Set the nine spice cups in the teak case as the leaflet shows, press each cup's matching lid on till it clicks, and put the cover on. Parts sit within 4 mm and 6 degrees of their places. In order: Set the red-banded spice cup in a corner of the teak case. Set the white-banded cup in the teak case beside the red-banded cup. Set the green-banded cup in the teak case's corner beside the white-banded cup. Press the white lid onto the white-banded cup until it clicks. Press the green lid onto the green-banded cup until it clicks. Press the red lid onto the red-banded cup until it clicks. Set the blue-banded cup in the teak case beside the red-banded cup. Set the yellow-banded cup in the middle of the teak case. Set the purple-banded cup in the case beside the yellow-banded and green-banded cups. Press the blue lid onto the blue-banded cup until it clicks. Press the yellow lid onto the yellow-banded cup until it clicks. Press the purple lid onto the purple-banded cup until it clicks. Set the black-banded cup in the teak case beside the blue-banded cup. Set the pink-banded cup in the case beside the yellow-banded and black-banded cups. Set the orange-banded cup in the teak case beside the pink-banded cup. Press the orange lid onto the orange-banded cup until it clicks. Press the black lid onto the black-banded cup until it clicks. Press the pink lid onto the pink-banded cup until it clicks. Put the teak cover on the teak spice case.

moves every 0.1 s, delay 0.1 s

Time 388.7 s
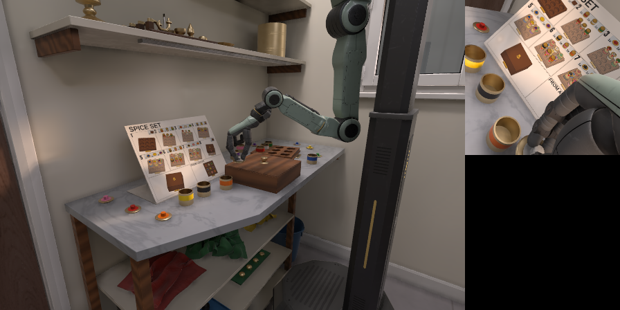C515 R505566496500600499403500522006t519541649i531565650m508567650r487551568e614542506

R507488561501513500500
R509491559501511500500
R510492558502510500500
R510494557502508500500
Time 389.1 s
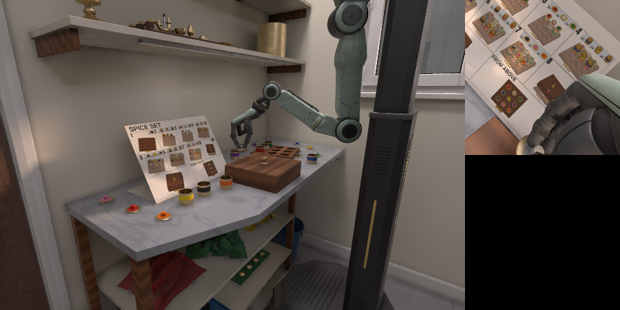C515 R509561523500600498408500540006t519541649i531565650m508567650r487552568e614542503

R511497555501506499500
R512499553501506499500
R513500553502505500500
R514501554502505500500
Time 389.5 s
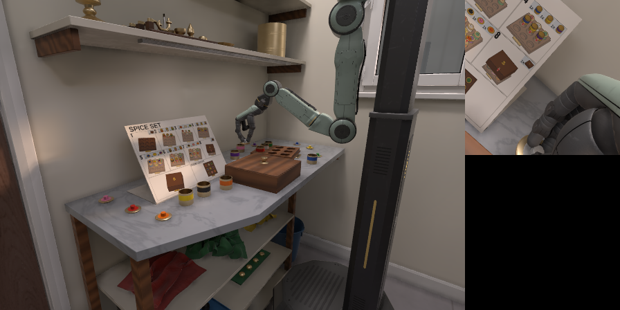C515 R514560546500600499413501549006t519541649i531565650m508567650r487552568e611543501

R516502555501505499500
R518502558501507499500
R520503560501509500500
R522504561501510500500
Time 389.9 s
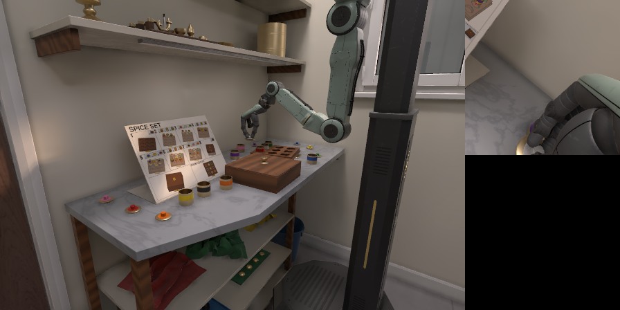C515 R522560571500600499418501557006t519541649i531565650m508567650r487552568e604543504

R524504560501512500500
R526505559502514499500
R528507557502516499500
R529508556501518499500
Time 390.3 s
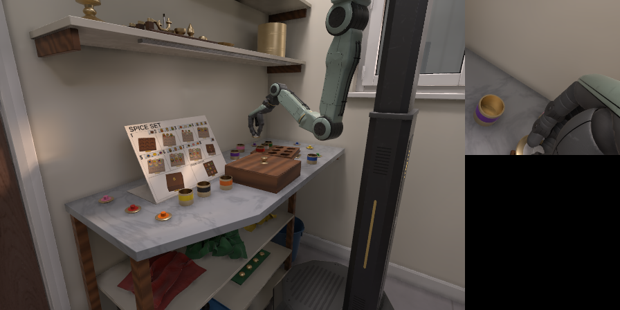C515 R533563597500600499430501571006t519541649i531565650m508567650r487552568e599542512

R529511554501520499500
R527516551501521500500
R522519540502519500500
R514520524502514499500
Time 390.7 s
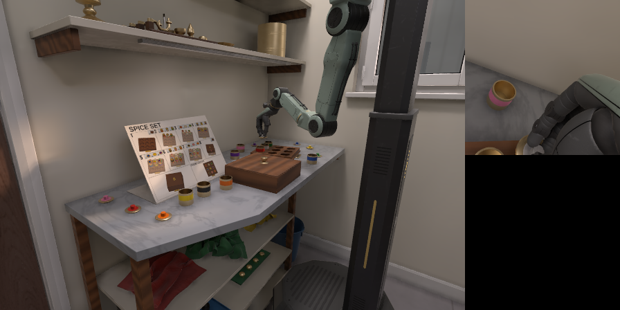C515 R546569619499600498454501589006t519541649i531565650m508567650r487552568e596541521

R507517511501509499500
R502508504
hold
Ri499496499m499493497
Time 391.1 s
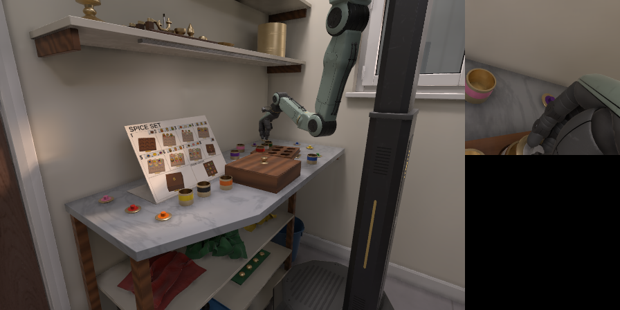C515 R549574624500600499464501593006t519541649i531565650m508567650r487552568e596541522

R500501500501500500500
hold
hold
R500504500499500503500
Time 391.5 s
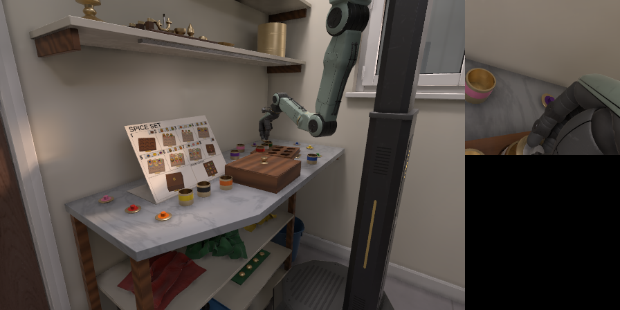C515 R549574624500600500464500593006t519541649i531565650m508567650r487552568e596541522

R500509500499500505500
R500511500499500504500
R500510500
R499508500
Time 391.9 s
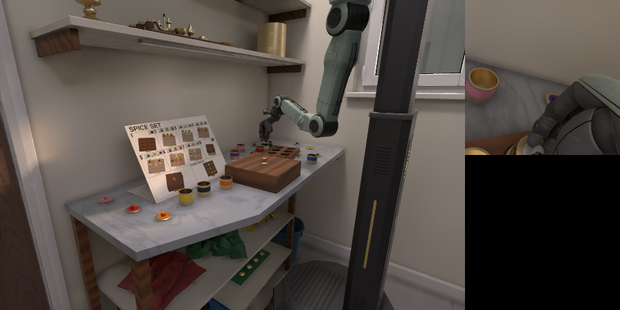C515 R548578624495600498464500593006t519541649i531566650m508567650r487552568e597541520

R499507499
R500506500
R500506500
R501508500
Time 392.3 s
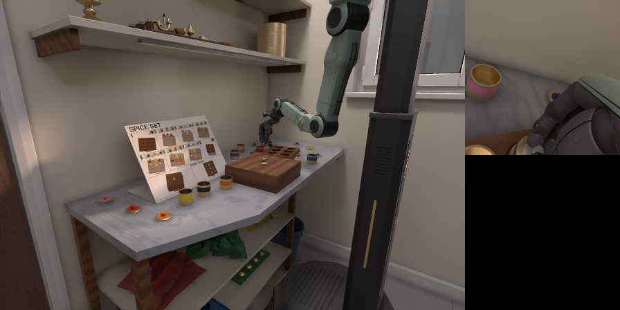C515 R548580624495600499464499593006t520541649i531566650m508566650r487552568e598541520

R501510499
hold
R500509500t499512497i499495498
hold
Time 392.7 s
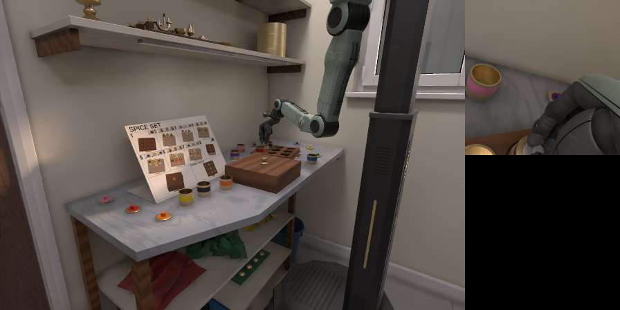C515 R548581624495600499464499593006t520541649i531566650m508566649r487552568e598541520

Rt501512497m500495498
R500509499500500499500t500509498i499496499m500496499
R500507499500500497500t500503499i500499499m500499499
R499504499501500495500t500499500i499500500m499500500
R499501500i500501500m500501500
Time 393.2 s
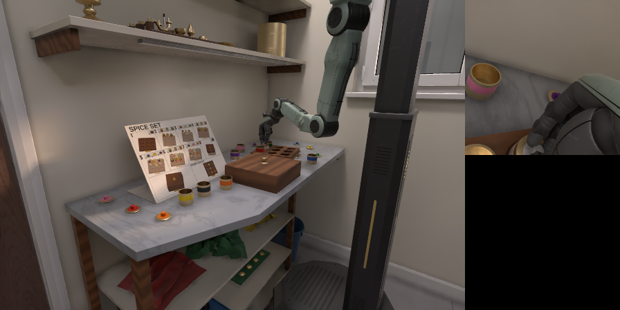C515 R548581624496600499464499593006t520541649i531566650m508566650r487552568e597541520

R500497500t500498500
R502490499500499499500t500498500i500501500m500501500
R506483498t500497500i500503500m500503500
R521485493500498500500t500494500i500509500m500508500r500499503
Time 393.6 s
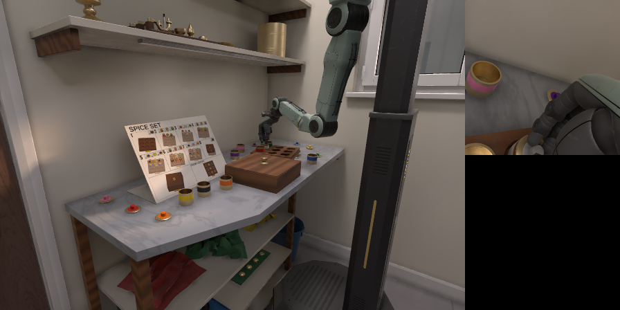C515 R548579624500600500463500593010t520539649i531567650m507568650r487552568e597541520

R537492488500496500500t500492500i500512500m501511500r500497507
R549495484500495500500t500492500i500512500m501511500r500497508
R556496482500495500500t500496500r500498508
R558497482499495500500t500499500i500503500
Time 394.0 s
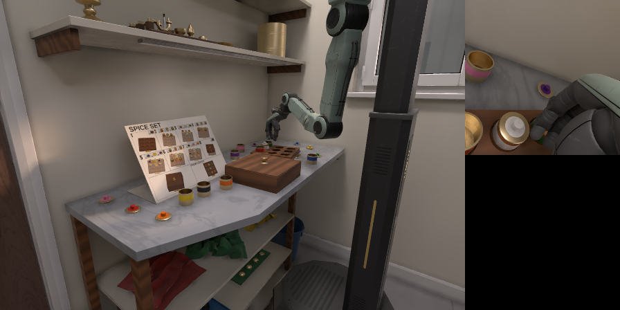C515 R563574619500600500458500591028t520531649i531578650m508579650r487549574e601542514

R557498482499495499500r500500503
R555501483499495499500r500500502
R554503483499495499500
R554504483499495499500
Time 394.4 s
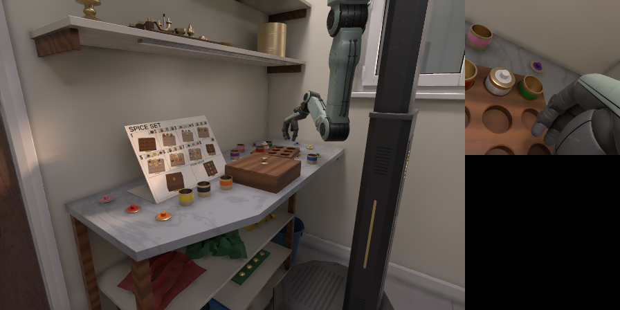C515 R588573611499600500451499587033t520530649i531582650m508582650r487548579e604543505

R554507483499496499500
R553511483499496499500
R551516484499495499500
R541520488499496499500
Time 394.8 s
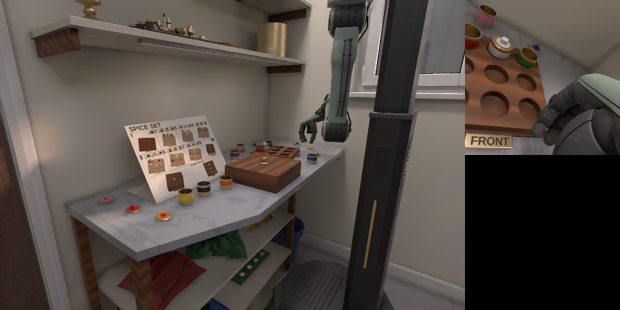C515 R611576603499600500445499584033t520530649i531582650m508582650r487548580e603543503

R525522493499497499500
R511518496
hold
R501502500
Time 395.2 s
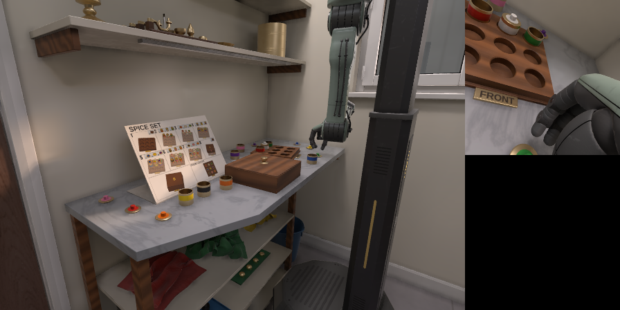C515 R623584599499600500441499581033t520530649i531582650m508582650r487548580e604543504

hold
R500500500
R500502501t500502500i500499500m500499500
R500505503t500506499i499497499m500497499r500500499
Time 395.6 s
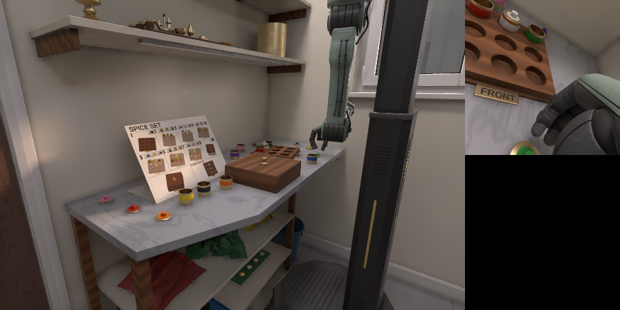C515 R623585599500600500441500581033t520530649i531582650m508582650r487548580e604543504

R499509504t500501500i500499500m500499500r500501500
R499512505t500504499i500497499m500498499r500500499
R500514504t500499500i500500501m500500501r500500501
R500513502
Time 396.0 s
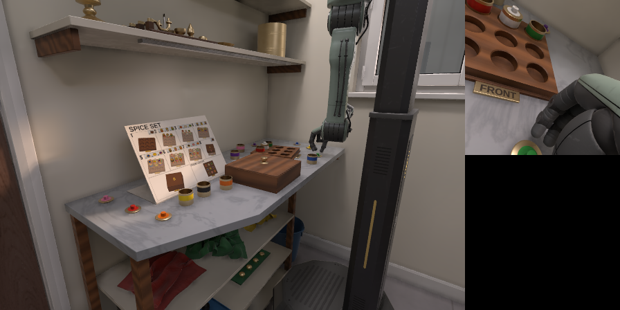C515 R623588601500600499441500581028t520534648i531580650m508580649r487549579e604543505

R500511500i500501500
R500508499
R500504500
R500502500
